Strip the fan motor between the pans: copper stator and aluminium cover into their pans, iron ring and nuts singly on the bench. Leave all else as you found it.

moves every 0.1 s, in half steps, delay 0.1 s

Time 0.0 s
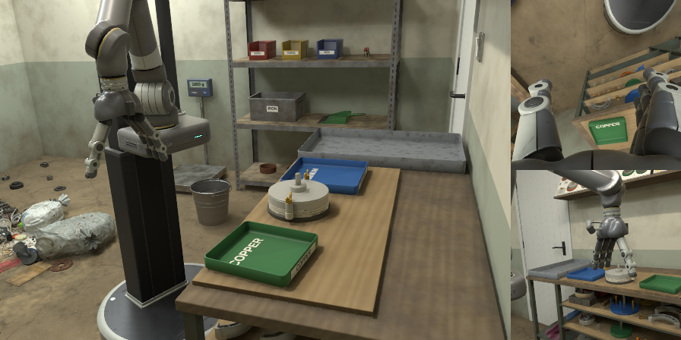C519 R418587519500600500570500571152t500408676i530590678m500590678r470590678e409479610

hold
Ri500503499r500503499
Ri500513494r500513494
Ri500520490r500520490
Ri500528482r500528482
Ri500522485r500522485
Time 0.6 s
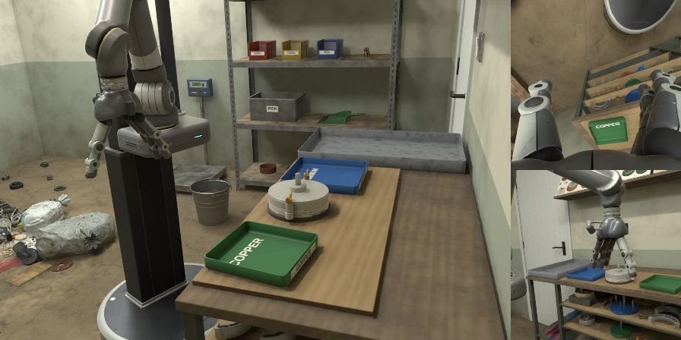C519 R418587519500600500570500571152t500407676i530613666m500590678r470613666e409479610

Ri500515489r500515489
Ri500508494r500508494
hold
Rt500501500m500499500
R515502505500504500500t500509500m500491500
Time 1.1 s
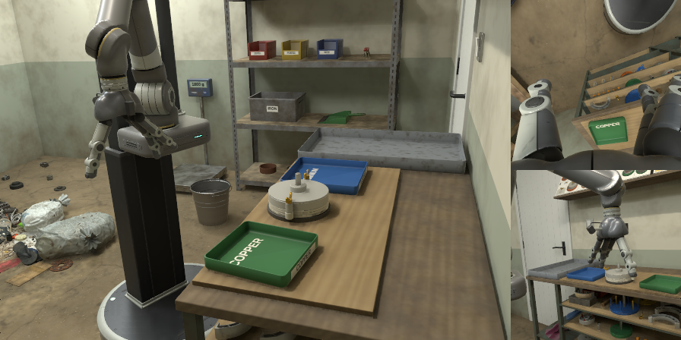C519 R418587519500600500570500571152t500407676i530624658m500590678r470624658e409479610

R541504512500508500500t500512500m500488500
R570506521500512500500t500511500m500489500
R589506527500518500500t500509499m500490499
R597508528500520500500t500508499m500489499
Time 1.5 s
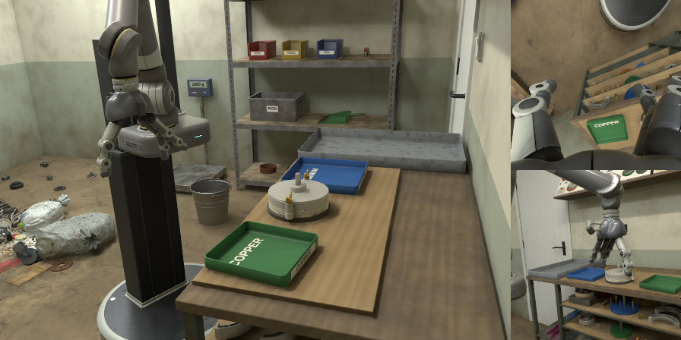C519 R429588522500600500576500565135t500419676i530623658m500577679r470623658e413479611

R599510529500520500500t500507500m500489500
R601510530500520500500t500507500m500488500
R601508530500520500500t500507500m500488500
R599508529501518498500t500508500m500488500
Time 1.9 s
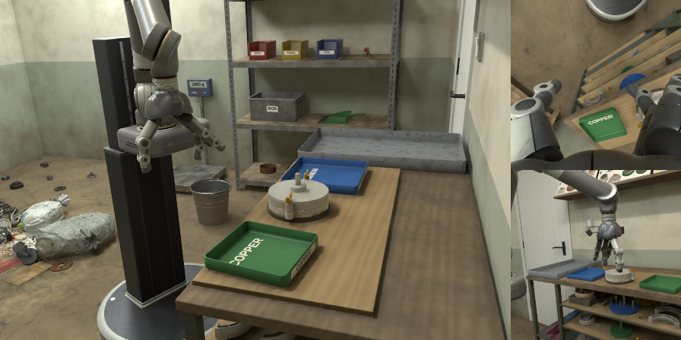C519 R451590529499600500585501552113t500427676i530623658m500564678r470623658e418479611

R600508527501518498500t500508500m500488500
R600508527500520500500t500508500m500488500
R597510528500520500500t500509500m500488500
R585508525499516497500t500509500m500488500
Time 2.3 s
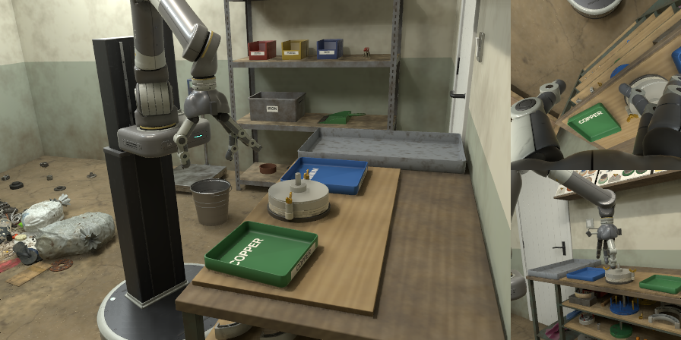C519 R477593536499600500593501536088t500437676i530623658m500548678r470623658e425481608

R565506521499512497500t500510500m500488500
R538502513t500510500m500489500
R514500504501502498500t500510500m500495500
Rt500511500m500495500
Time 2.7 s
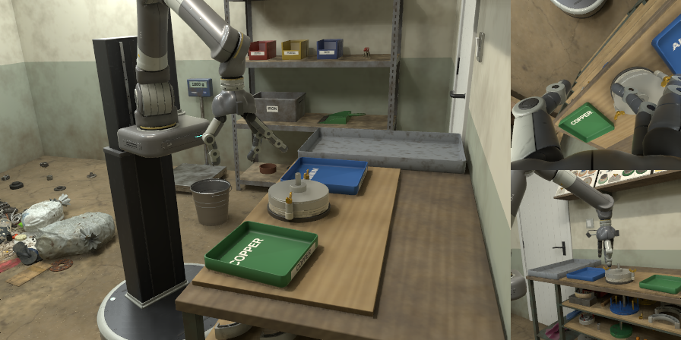C519 R486593539500600500595500531067t500446676i530623658m500536678r470623658e429482607

Rt500511500
R500500500t500512500m500498500
Rt500508500
Rt500508498i500499500m500487497r500499500 B502500500
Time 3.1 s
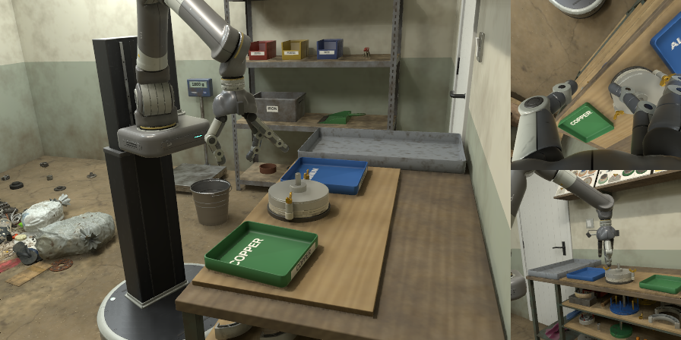C519 R486593539500600500595500530052t500458676i530623658m500533678r470623658e429482607

Rt500505499i500501499m500499500r500501499 B511500501
Rt500508498i500501499m500491498r500501499 B525500504
Rt500502500m500507501 B539500506
Ri500505496m500505501r500505496 B549500507
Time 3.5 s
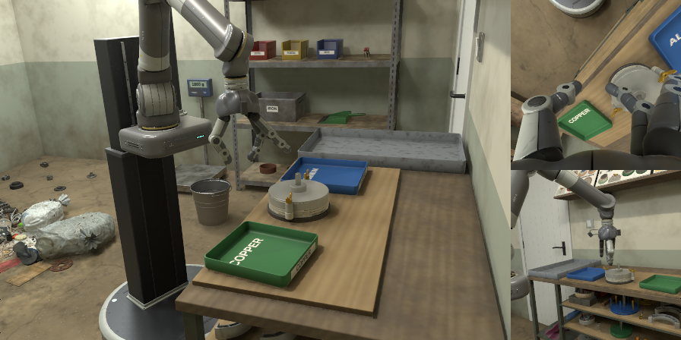C519 R492593535501600500595500531038t500465675i530621660m500527677r470621660e436482600

Rt500499501 B554500507
Ri500503497r500503497 B553500508
B548500507
B539500506
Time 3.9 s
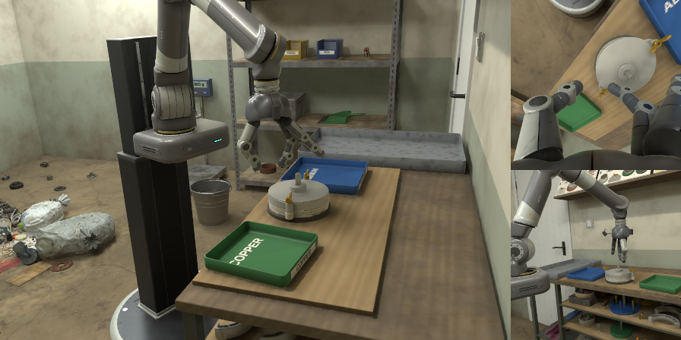C519 R512594520500600500594500533044t500465676i530625657m500532678r470625657e454482585

B526500504
hold
hold
hold
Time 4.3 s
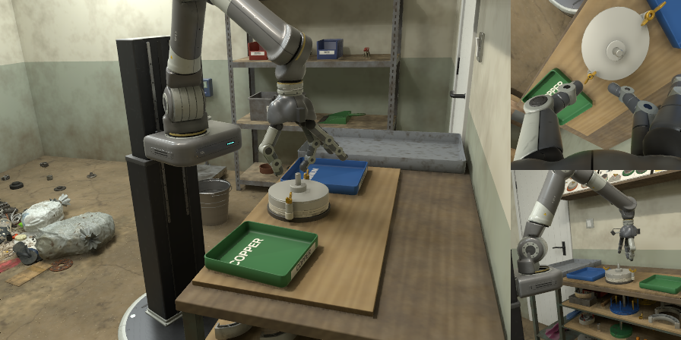C519 R519593515500600500594500534044t500465676i530625657m500532678r470625657e459482581

hold
hold
hold
hold
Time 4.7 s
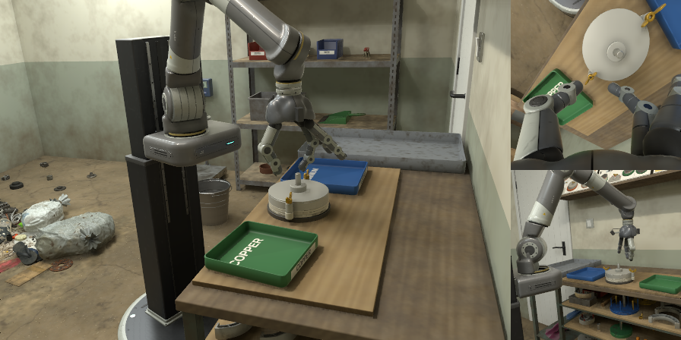C519 R519593515500600500594500534044t500465676i530625657m500532678r470625657e459482581

hold
R505542498
R508580497
R505576494
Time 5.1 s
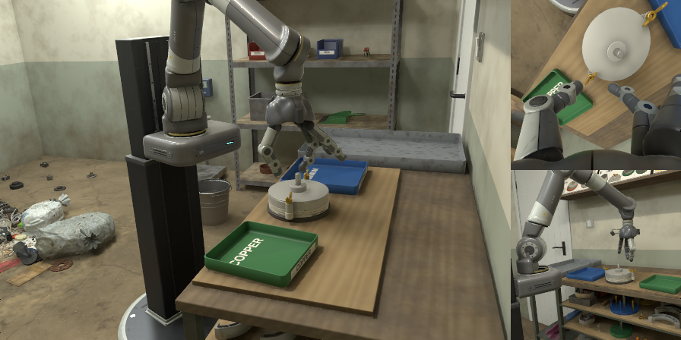C519 R520600515500600500594500534044t500465676i530625657m500532678r470625657e462484577

R500550496
R497528497
R500518491
R510510474
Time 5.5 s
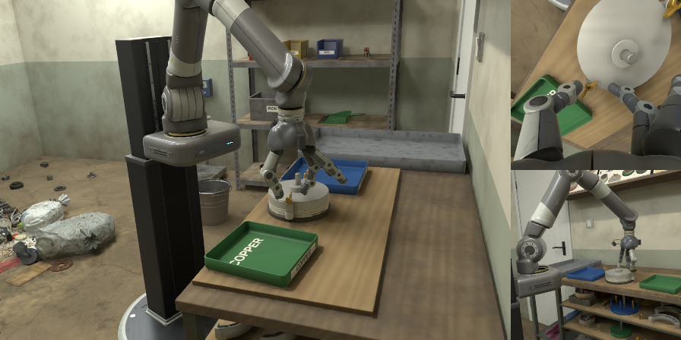C519 R520610513500600501594500534044t500465676i530625657m500532678r470625657e463487572

R523502460
R540500470
R554500492
R549500522
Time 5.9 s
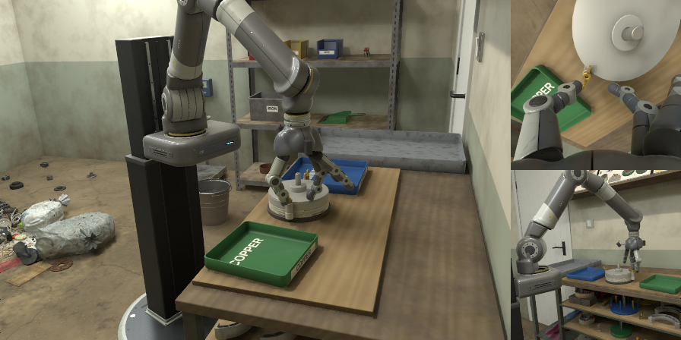C519 R526611507500600501594500534046t500463676i530625657m500532678r470625657e468491567

R535500544t500502500
R508498554
R482498554t500503499
R458498536
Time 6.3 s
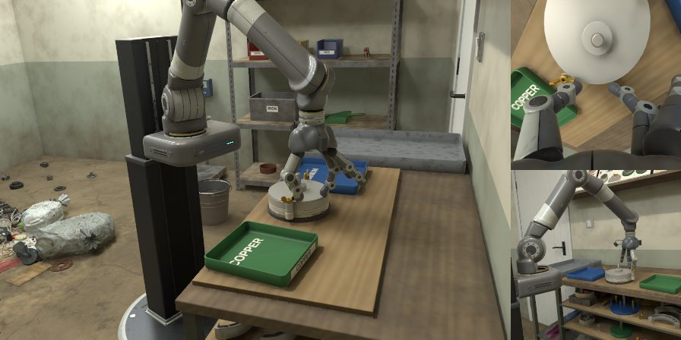C519 R531611518500600500594500534044t500465676i530625657m500532678r470625657e468488573

R442500511
R447502481
R462502459t500498501
R487500446t500497501
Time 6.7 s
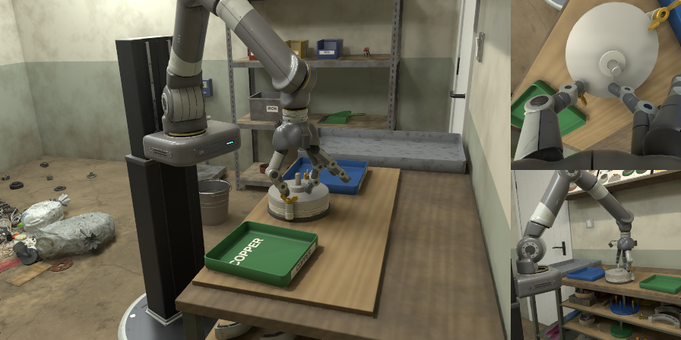C519 R521611517500600500594500534041t500468675i530625657m500532678r470625657e463486574

R514500445t500497501
R540500461t500497501
R554500483
R553500513
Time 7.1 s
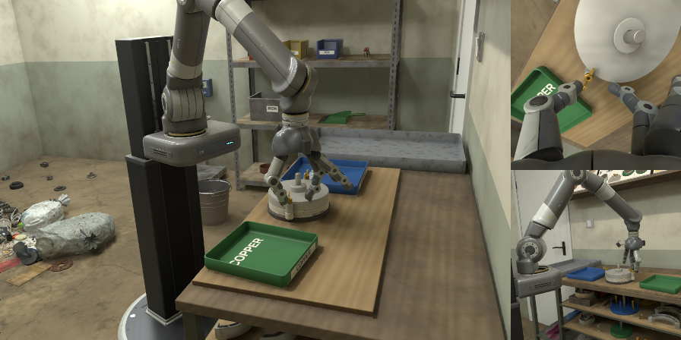C519 R526611507500600501594500534046t500463676i530625657m500532678r470625657e468491567

R542500539
R516498553
R490498557t500503499
R463498543
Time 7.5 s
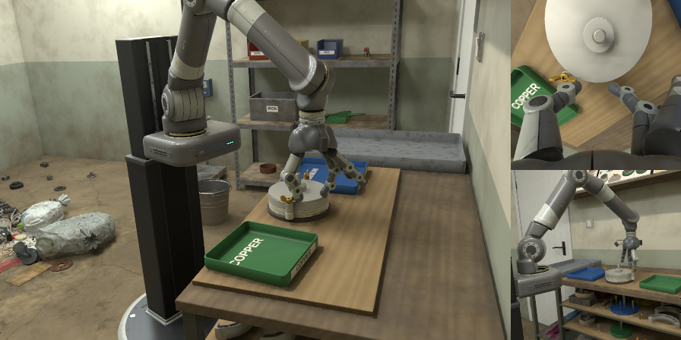C519 R532611515500600500594500534046t500463676i530625657m500532678r470625657e469489572

R446500522
R445502491
R455502464
R478500446
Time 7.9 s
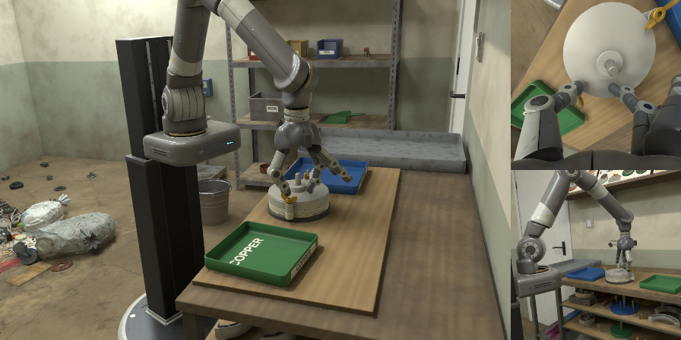C519 R522611517500600500594500534042t500467675i530625657m500532678r470625657e464486574

R504500443t500498501
R531500455t500497501
R553500476
R556500508
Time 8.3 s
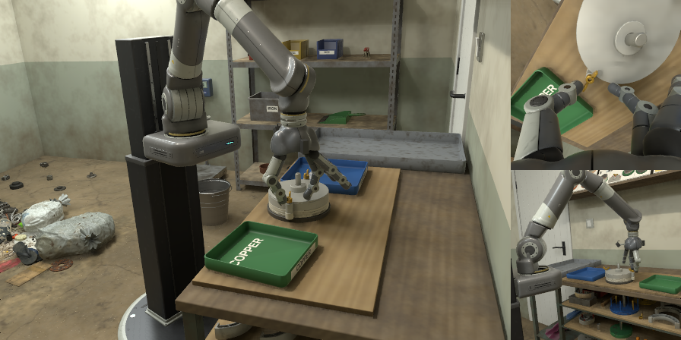C519 R524610507500600501594500534045t500464676i530625657m500532678r470625657e467491568

R547500532
R523498550
R499498556t500503499
R470498546
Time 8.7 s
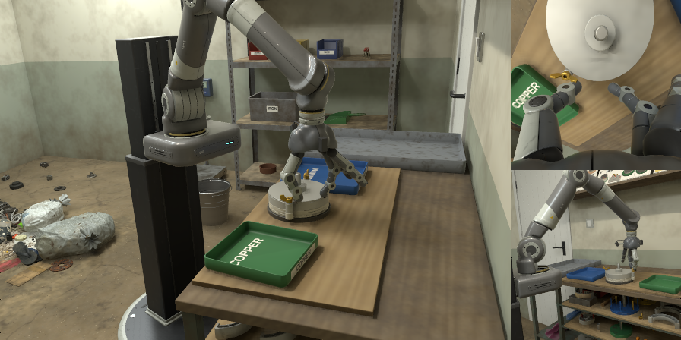C519 R532610516500600500594500534046t500463676i530625657m500532678r470625657e469489572

R449500530t500502499
R443502500
R449500472
R472500450t500498501
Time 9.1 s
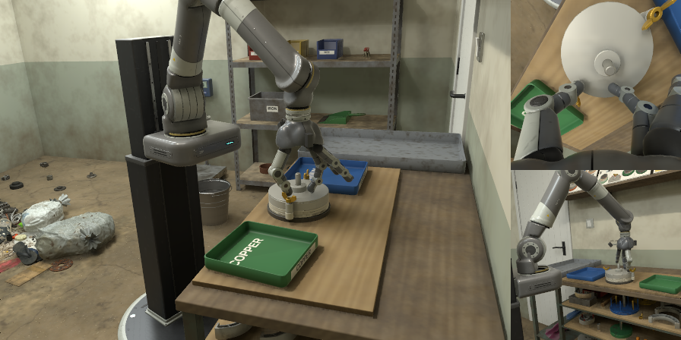C519 R522610518500600500594500534042t500467675i530625657m500532678r470625657e464485575

R498500442
R525500450t500497501
R545500468
R555500499
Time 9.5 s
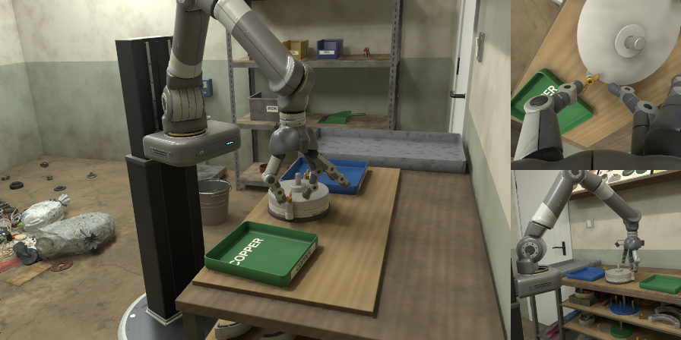C519 R525610507500600501594500534046t500463676i530625657m500532678r470625657e467490568

R552500526
R532500545
R508500556t500502500
R477498551t500503500
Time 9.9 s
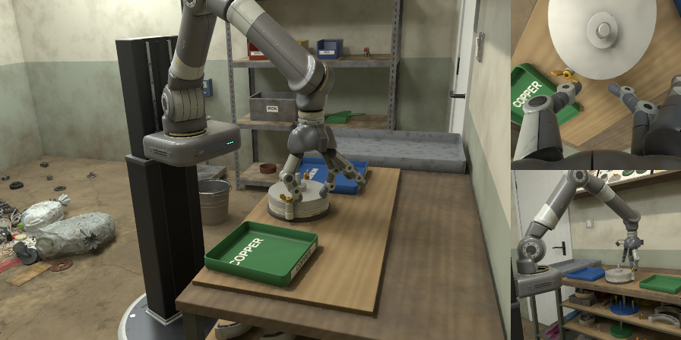C519 R532611513500600500594500534047t500462676i530625657m500532678r470625657e470489571

R455498537
R444500508t500501500
R445500480
R464502458
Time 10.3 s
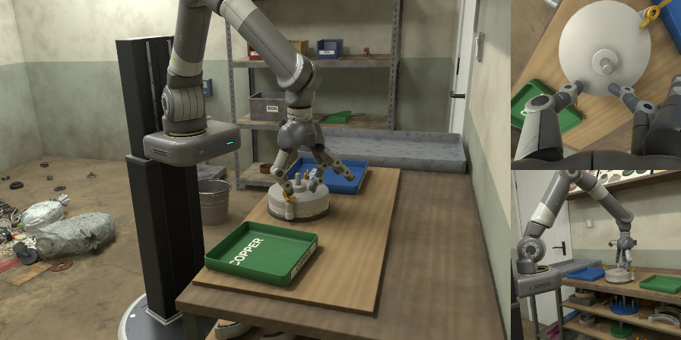C519 R523610518500600500594500534042t500467676i530625657m500532678r470625657e464485575

R488500444t500498500
R519500449t500497500
R533500462t500504500m500496500
R506500483501500494500t500501500m500488500
